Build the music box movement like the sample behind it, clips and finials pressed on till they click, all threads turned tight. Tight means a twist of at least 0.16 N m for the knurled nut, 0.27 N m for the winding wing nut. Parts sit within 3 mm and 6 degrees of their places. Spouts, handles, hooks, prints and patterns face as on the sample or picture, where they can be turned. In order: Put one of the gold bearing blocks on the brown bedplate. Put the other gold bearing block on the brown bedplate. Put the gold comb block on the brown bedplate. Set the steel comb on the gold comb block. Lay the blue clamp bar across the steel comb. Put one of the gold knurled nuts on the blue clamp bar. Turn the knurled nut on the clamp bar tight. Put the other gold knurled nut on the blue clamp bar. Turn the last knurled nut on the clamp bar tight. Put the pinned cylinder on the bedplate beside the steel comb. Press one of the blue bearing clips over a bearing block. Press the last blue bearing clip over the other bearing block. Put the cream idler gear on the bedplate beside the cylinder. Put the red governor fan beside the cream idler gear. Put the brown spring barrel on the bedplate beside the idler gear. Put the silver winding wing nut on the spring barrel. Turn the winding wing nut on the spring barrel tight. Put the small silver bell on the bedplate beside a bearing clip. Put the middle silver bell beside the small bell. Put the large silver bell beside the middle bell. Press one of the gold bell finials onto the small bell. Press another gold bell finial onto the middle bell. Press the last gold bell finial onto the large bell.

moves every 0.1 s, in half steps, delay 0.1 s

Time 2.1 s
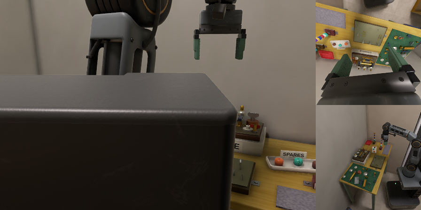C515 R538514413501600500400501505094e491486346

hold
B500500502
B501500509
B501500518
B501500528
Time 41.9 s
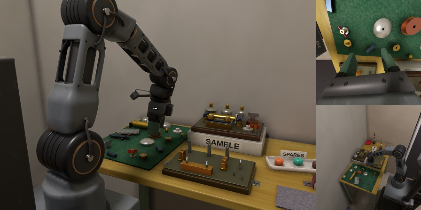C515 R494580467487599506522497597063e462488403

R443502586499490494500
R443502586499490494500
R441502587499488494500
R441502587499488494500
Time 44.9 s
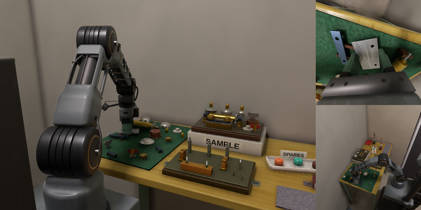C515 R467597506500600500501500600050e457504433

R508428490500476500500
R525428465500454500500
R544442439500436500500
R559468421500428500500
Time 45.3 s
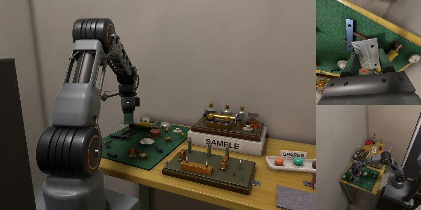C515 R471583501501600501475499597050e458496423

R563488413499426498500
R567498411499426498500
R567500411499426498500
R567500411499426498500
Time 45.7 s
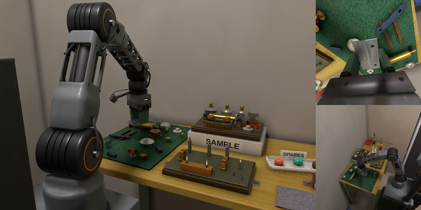C515 R485580483501600501428499569050e461490410

R566500409499426498500
R566500409499426498500
R566500409499426498500
R568500410499426498500
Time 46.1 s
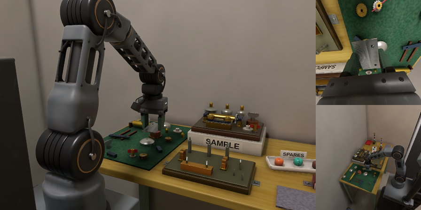C515 R499580464501600502402501521050e461487399

R568500410499424498500
R567500411499426498500
R566500409501426497500
R567500408501424497500
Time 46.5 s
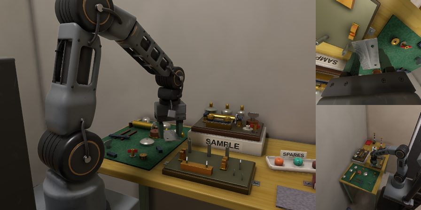C515 R513580444501600502406502466050e461486392

R565500412498426497500
R560506422498426497500
R550512433498428497500
R535516454499444498500
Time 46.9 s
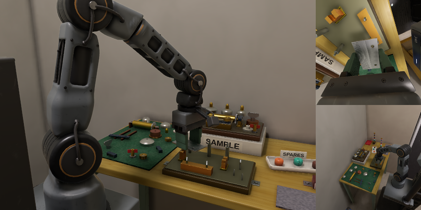C515 R526581427501600503438503422050e464486390

R518518477499464498500
R507512493499482498500
hold
hold
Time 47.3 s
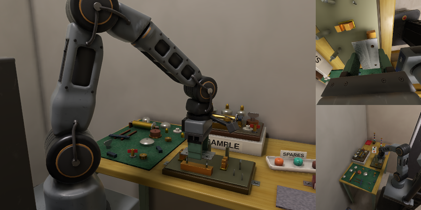C515 R530584422502600502458503409050e466486390

R500500500
R500504500
R500508500500502500500
R502510499
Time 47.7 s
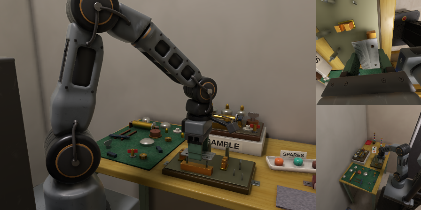C515 R530585422502600502457503410050e467487390

R502510499
R500510500
R500508500
R500508500
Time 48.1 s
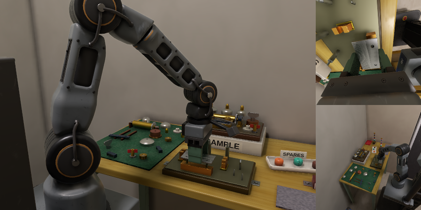C515 R530587422502600502457503410050e468487391

R500508500
R500510500
R500510500
R500508500
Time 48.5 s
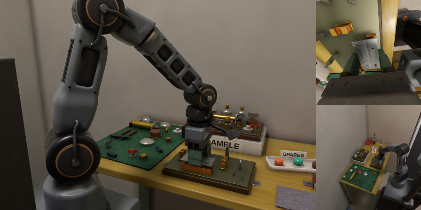C515 R530589422502600502457503410050e469487392

R500508500
R500508500
R500508500
hold
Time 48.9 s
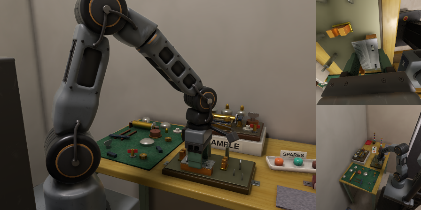C515 R530591422502600502457503410050e470488392

hold
R500504500502500499510
R500500500502500499508
hold
hold
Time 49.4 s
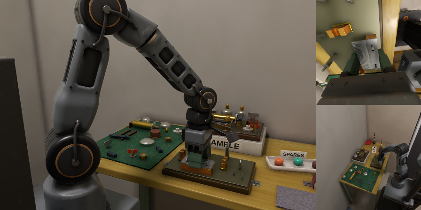C515 R530591422502600503457503410057e470488392

hold
hold
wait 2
R500488500
R497476502
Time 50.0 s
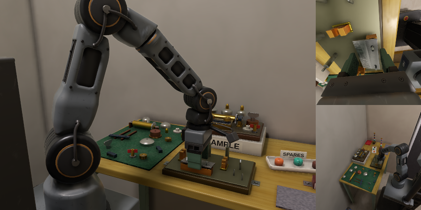C515 R530590422502600503457503410058e470487392

R488458510
R477448524500498500470
R456456547500496500500
R437476565498496501500
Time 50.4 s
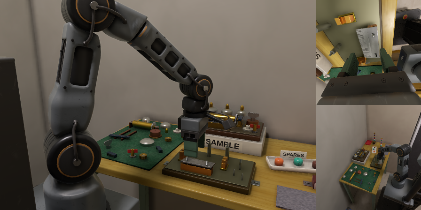C515 R525581427502600503458504409054e462486389

R426492575498496501500
R426498575499494503500
R425500576501494502500
R426502577501494502500
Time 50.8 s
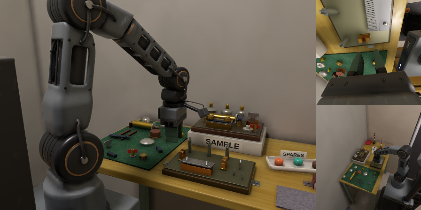C515 R509579443502600502462503408028e458485390

R425502576
R425502576498496501500
R423500577498494501500
R424500578501494502500
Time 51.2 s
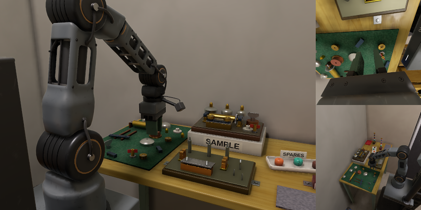C515 R492579460502600501465501406028e458486395

R424502578501496502500
R426502577501496502500
R426502577501494502500
R426504577501494502500
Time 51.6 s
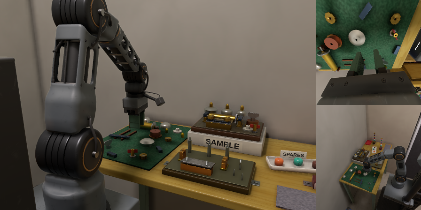C515 R476579476501600501469502405028e457488404

R427510576498496501500
R430520572498496501500
R445540556501494502500
R466554536501494502500
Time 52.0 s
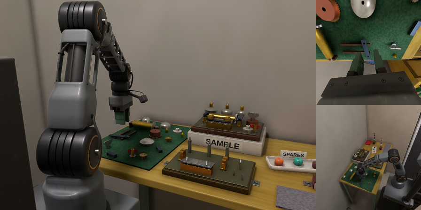C515 R462584490501600500472501404028e454492417

R483548518
R494534506
R500516500
hold
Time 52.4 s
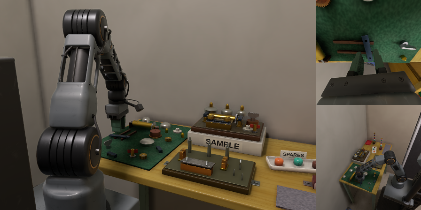C515 R459591493500600500474501404028e454495422

hold
R500500500
R500502500
R500506500500498500500
R500512500
R500522500
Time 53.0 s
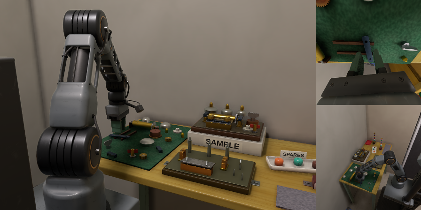C515 R459592493500600501474501403028e454495422

R499528498
R499524498
R500516500
hold
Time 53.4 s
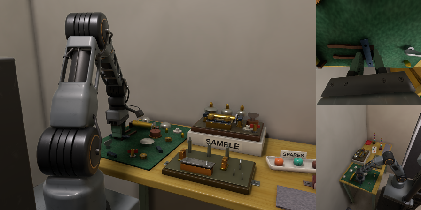C515 R459597493500600501474501403028e454497425

R500502500
R500500500500500500482
hold
hold
hold
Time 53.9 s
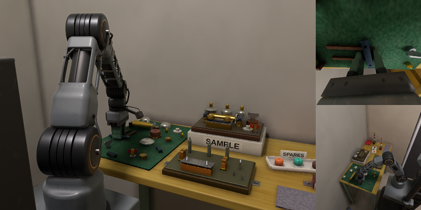C515 R459598493500600501474501403027e454497425

hold
hold
R502498499
R502488499500500500494
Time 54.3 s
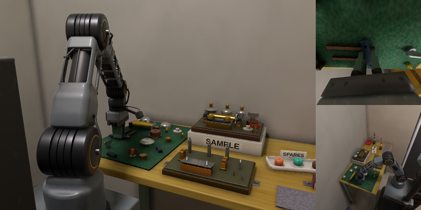C515 R459598493500600501474501403015e454497425

R500474500
R502452499
R506434491500502500500
R527432471500504500500
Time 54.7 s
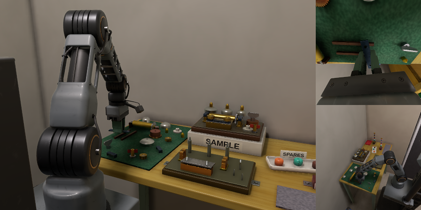C515 R460588492500600501474501403015e454494420

R548442449498504501500
R563466432498504501500
R568488424500506500500
R571498422499506498500
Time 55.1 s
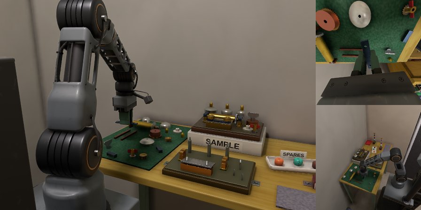C515 R472580479500600501470501405015e456488406

R573500421499504498500
R573502421499504498500
R573502421500506500500
R573500421500506500500
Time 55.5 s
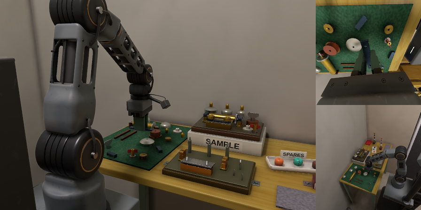C515 R488580462500600501467501406015e457486396

R573500421499504498500
R573500421497504499500
R573500421497504499500
R574500423499504498500
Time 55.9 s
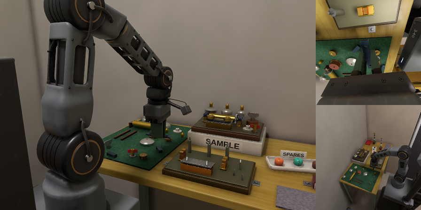C515 R504580445500600500464500407015e457485390

R574502423499506498500
R573502421499506498500
R573502421499504498500
R565506431499504498500
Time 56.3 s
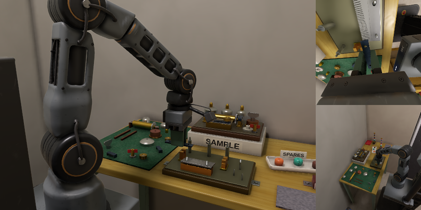C515 R520580428500600501460501408015e460485388

R555512442498504501500
R538518462500504500500
R519520481
R507512493
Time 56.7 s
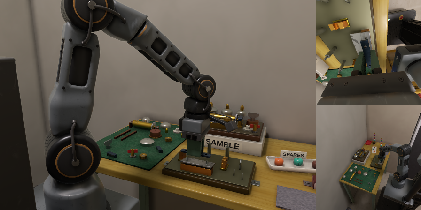C515 R528583419500600501458501409015e465486389

hold
hold
hold
R499502503497500499500
R499506503497502499500
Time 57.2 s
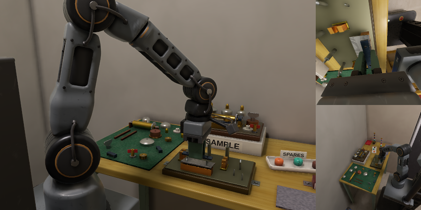C515 R528584419500600500458500409015e465486389

R499510503
R498512501
R500510500
R500510500
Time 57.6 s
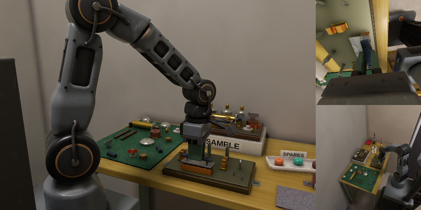C515 R528586419501600499457500410015e466486390

R500512500
R500512500
R500510500
R500510500
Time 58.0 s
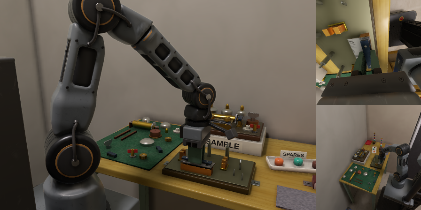C515 R528589419501600499457500410015e468487391

R500510500
R500514500
R500516500
R500500500
